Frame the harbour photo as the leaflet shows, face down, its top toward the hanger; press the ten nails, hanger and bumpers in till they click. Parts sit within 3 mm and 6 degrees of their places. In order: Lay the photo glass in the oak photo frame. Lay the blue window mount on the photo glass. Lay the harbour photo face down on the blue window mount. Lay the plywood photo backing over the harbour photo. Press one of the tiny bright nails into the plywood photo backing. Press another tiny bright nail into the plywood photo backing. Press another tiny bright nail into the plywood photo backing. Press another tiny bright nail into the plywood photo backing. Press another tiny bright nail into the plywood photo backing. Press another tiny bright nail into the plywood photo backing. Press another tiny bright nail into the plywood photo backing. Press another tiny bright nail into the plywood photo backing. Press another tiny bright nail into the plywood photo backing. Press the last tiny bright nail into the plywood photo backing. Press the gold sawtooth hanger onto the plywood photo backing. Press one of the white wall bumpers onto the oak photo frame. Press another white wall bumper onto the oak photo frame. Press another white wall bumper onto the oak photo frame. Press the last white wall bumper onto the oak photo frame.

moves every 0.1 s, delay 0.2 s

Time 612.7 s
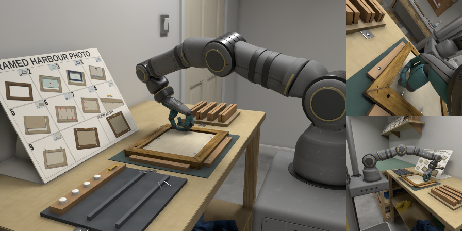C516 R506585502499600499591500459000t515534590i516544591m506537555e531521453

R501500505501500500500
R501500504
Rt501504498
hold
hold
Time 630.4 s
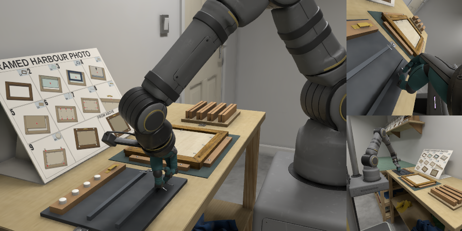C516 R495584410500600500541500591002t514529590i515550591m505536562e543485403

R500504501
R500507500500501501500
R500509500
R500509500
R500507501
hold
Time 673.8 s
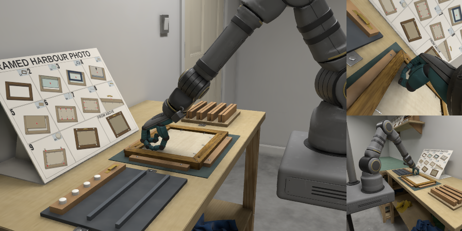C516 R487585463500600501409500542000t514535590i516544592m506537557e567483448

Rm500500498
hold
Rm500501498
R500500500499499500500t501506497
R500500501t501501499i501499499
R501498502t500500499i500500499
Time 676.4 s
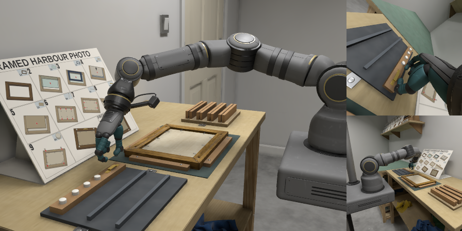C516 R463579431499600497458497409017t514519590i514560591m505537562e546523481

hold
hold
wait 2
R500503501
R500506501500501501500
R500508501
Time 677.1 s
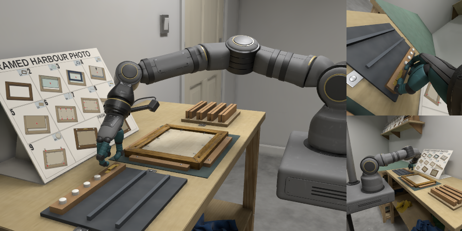C516 R464580431499600497459497409017t514519590i514560591m505537562e546524481

R501509502
hold
hold
hold
R500500500t500503500i500497500
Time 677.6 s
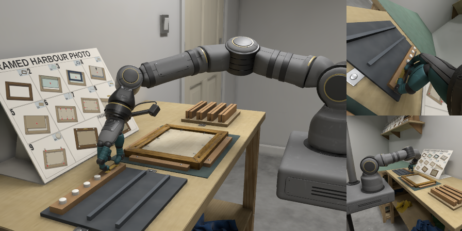C516 R464583431498600497459497409017t514519590i514560591m505537562e546525481

Rt500505500i500495500
hold
Ri500495500
Rt500499500i500499500
Rt500502499i501497499m500500498
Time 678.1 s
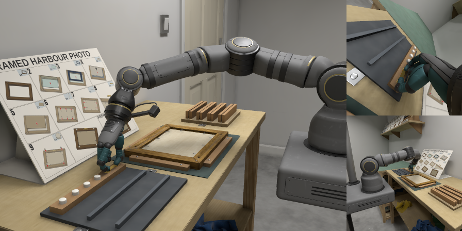C516 R464584431498600497459497409012t514522591i514556592m505537562e546525481

R500499501i501497498m500500497
R500496501t500504499i500496499
R501492501m500500497
R501487502i500495499
R502483505i501495498m500500497e504495504
R505482514e508495511
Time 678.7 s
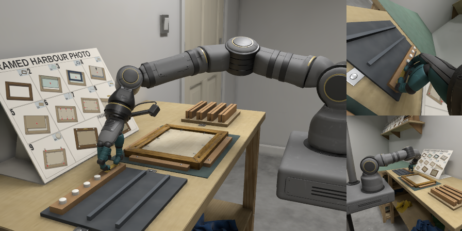C516 R464582431498600497459497409012t514522591i514556592m505537558e546524481

R508485526
R514489541m500500498
R518494554
R522497563
R524499569
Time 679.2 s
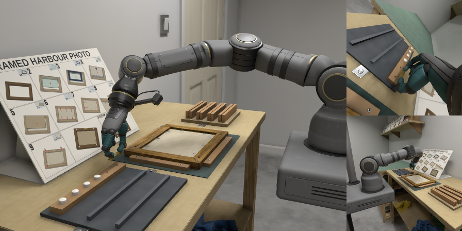C516 R467577440498600497458497409012t514522591i515555592m505537555e552521489

R524499571
R524499571
R524500570
R523501567e525508521
R520502557
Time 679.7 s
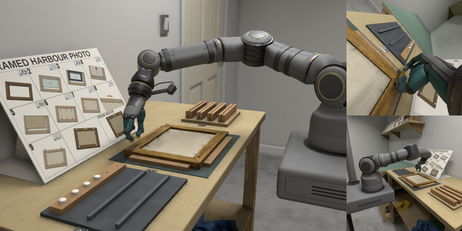C516 R476576467498600497458496409012t514522591i515555592m505537555e564521501

R516504546
R510507530500500500500
R506509518
R503510508
R501508503
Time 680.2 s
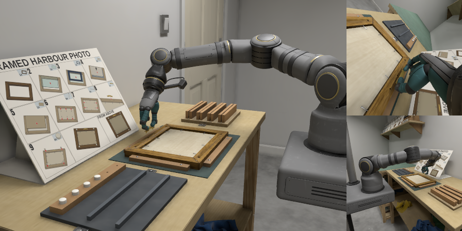C516 R483578486498600497459496409012t514522591i515555592m505537555e570524506

R500505501
hold
hold
hold
hold
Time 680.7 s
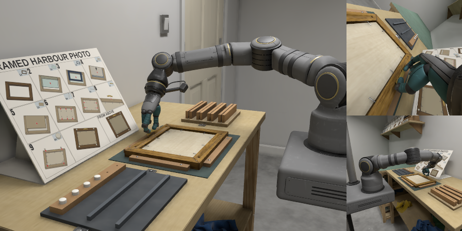C516 R483581488498600497459496409012t514522591i515555592m505537555e570525506

hold
hold
R500500499
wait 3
Rt501505498m500501500
hold
hold
R501500501
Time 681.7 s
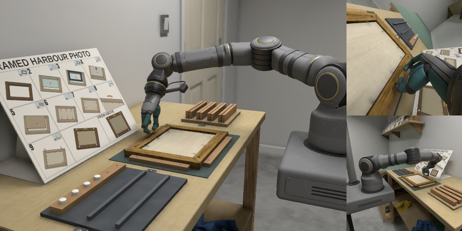C516 R483581487498600497459496409012t515522591i515555592m505537554e569525506

R501501501500501500500
R501504501
R500506500
R500507500
R500507500
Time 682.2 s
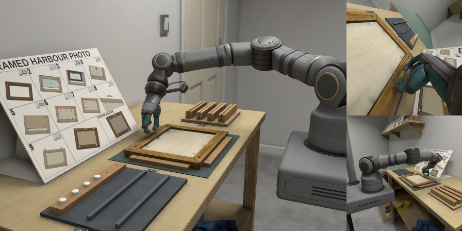C516 R484581488498600497458496409012t515522591i515555592m505538554e570525506

R501507500
R501507500
R501509500
R501511500
R500513500
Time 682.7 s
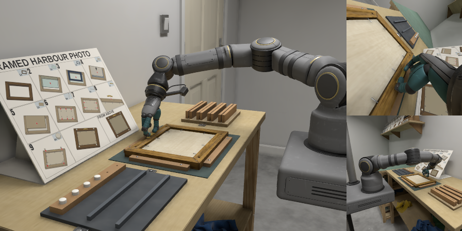C516 R483583488498600497458496410012t514522590i514556591m505538554e570526506

R500500500
hold
hold
hold
hold
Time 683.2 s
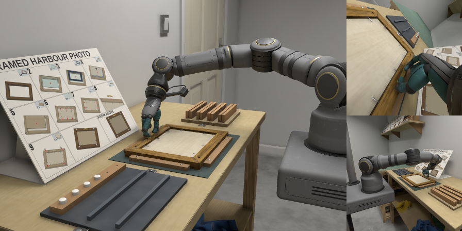C516 R483584488498600497458496409012t515522590i515556592m505538554e570526506

hold
Rt500503499i501496499
Rt500501500i500499500
Rt500499500i500501500
Rt500498500i500502500
Rt500497500i500503500
hold
Ri500502500m500499502
Ri499501500m500499504
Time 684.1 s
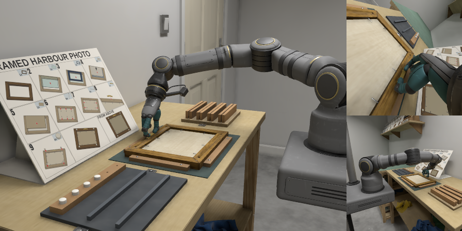C516 R483583488498600497458496409016t514519591i515559592m505538554e570526506

R501498500t500501499i500499499m500499508
R501494500t500504499i500496499m500500505
R500489499t500501500i500499500m500500504
R497484494500502500500t500502500i500498500m500500501
R494481485500505500500t500500501i500501500
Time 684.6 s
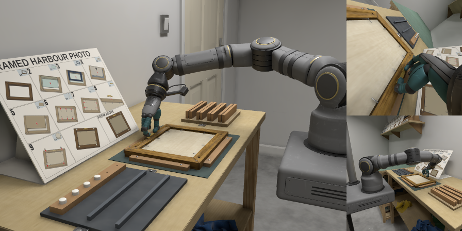C516 R484582488498600497458496409013t514521590i514557591m505536562e570525506

R487482468500509500500
R481486452500514499500
R474491434501520499500
R470495421501524499500t500500499
R468498414501527500500e474469463
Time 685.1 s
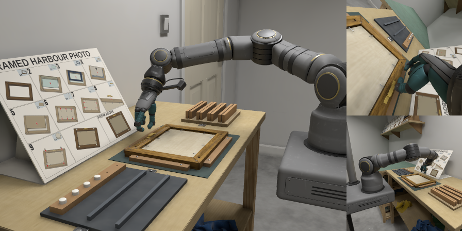C516 R478576474499600498446497416013t514521591i514558591m505536562e567518502

R468499410500529500500
R468500409500529500500
R470500410500529500500
R473501418500527500500
R477502429500524501500
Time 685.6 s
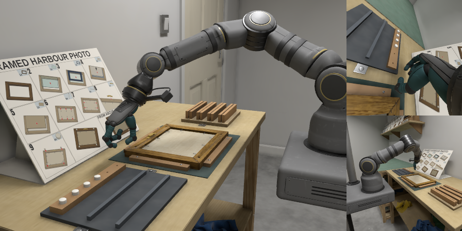C516 R465576440501600500418500443013t514521590i514558591m505536562e555506482

R483505447500518501500
R489508465500512501500
R494509481500507501500
R497509492
R499506498
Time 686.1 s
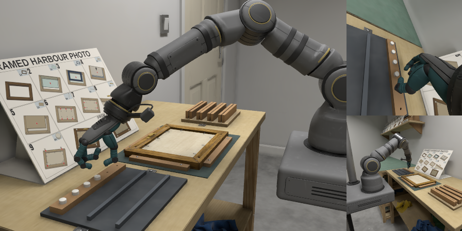C516 R458579418501600499407500464013t514521590i514558591m505536562e548503461

hold
hold
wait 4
R501499502
hold
hold
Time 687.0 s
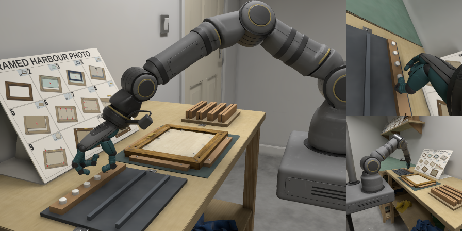C516 R458581418500600499406500465013t514521590i514558591m505536562e547503459

hold
R500500501
R500503501
R500506501501500500500
R500509501
R500509501t500502500i500497500
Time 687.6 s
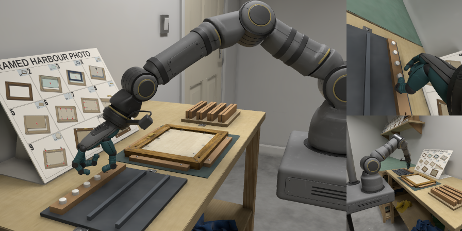C516 R458581418500600500406500465013t514521590i514558591m505536562e547504459

R500506501t500505500i500495500
R500503501
Ri500495500
Ri500495500
Rt500501500i500495500
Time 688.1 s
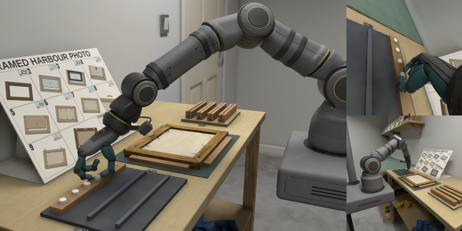C516 R458584418500600500406500465007t514525590i515553592m505536562e547505459

Rt500502500i501495500
Rt500501500
Rt500500499i500498498
Rt501503498i501497497m500500498
R500499501t501505498i501495497m500500497
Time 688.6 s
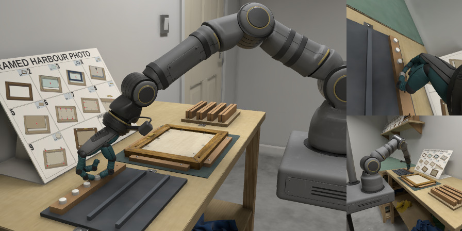C516 R458584418500600500406500465004t514526590i515549592m505536562e547505459

R500496501t501505498i501496498
R500492501t501506498i501494498m500500497
R501486502m500500497
R504482504
R511482511500498500500t500506498m500500497
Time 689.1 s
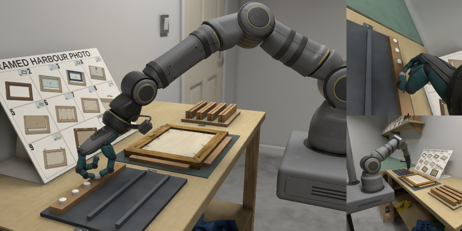C516 R457582418500600500406500465003t515527590i516548592m505536558e547504459

R520484519500496500500
R533489533500493500500
R545493543500491500500m500501498
R554496552500489500500e542480552
R559498556500488500500e547486557
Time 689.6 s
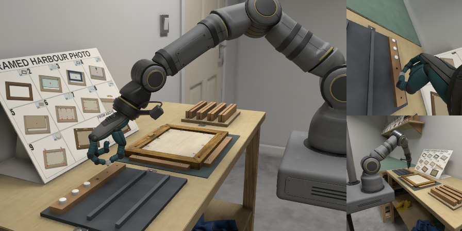C516 R466577427499600501409500460003t514527590i516548592m505537555e555496467

R561499558500488499500e552493560
R561499558500488499500
R561500558500488499500
R561499558499488499500
R562499558499488499500
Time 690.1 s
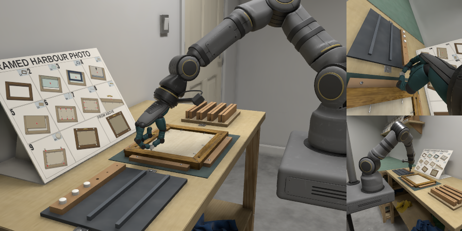C516 R490576449499600501416500446003t514527590i516548592m505537553e576492489

R562499559499487500500
R562499559500487500500
R561499559500488500500
R559499557500488499500
R556500554500489499500
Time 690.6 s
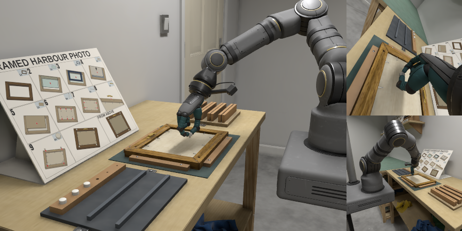C516 R515576472499600501426500432003t514527590i516548592m505537553e605501505

R548503546500490499500e549527503
R538506537500492499500t502506498m500501499
R525510524
R514512514
R506512507
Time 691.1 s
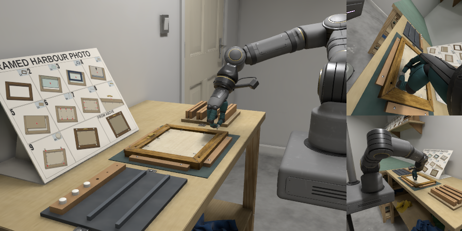C516 R534578489499600500435500424004t515527590i516548592m505538553e624511506

R502510503
hold
hold
hold
hold
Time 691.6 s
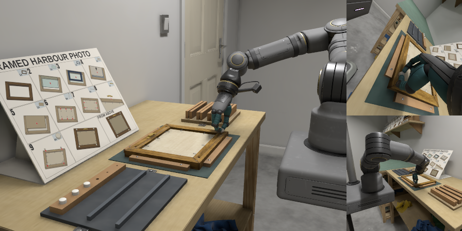C516 R535581491500600501436500423004t515527590i516548592m505538552e625513506

hold
hold
R499500499
hold
hold
R499500500
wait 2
